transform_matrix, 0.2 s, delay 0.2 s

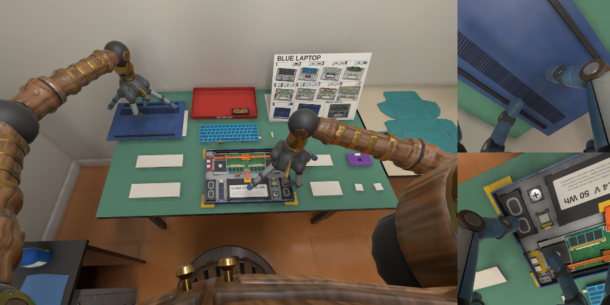R 422 -281 77, -6 0 -100, 96 26 -6, 64, tips 0 -41 179, 146 0 158, 0 43 179, -145 0 158. L 854 257 78, 0 1 -100, -99 14 0, 54, tips 0 37 179, 146 0 157, 0 -37 178, -146 0 157. Base. Head -10 58. Camera 105 -13 816, 52 -9 -85, -17 -98 0
right matrix: -0.263 0.963 -0.061 0.422 0.965 0.263 0.000 -0.281 0.016 -0.059 -0.998 0.077; gripper: 0.064; thumb: 0.000 -0.041 0.179; index: 0.146 0.000 0.158; middle: 0.000 0.043 0.179; ring: -0.145 0.000 0.158
left matrix: -0.143 -0.990 -0.001 0.854 -0.990 0.143 0.013 0.257 -0.013 0.003 -1.000 0.078; gripper: 0.054; thumb: 0.000 0.037 0.179; index: 0.146 0.000 0.157; middle: 0.000 -0.037 0.178; ring: -0.146 0.000 0.157
base: 0.000 0.000 0.000
head: -0.175 1.013

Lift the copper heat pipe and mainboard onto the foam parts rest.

right matrix: -0.632 0.774 -0.039 0.442 0.774 0.633 -0.010 -0.263 0.017 -0.037 -0.999 0.079; gripper: 0.038; thumb: 0.000 -0.028 0.179; middle: 0.000 0.030 0.179; ring: -0.146 0.000 0.158
left matrix: -0.143 -0.990 0.000 0.854 -0.990 0.143 0.013 0.257 -0.013 0.002 -1.000 0.078; gripper: 0.055; index: 0.146 0.000 0.158; middle: 0.000 -0.038 0.179; ring: -0.146 0.000 0.158
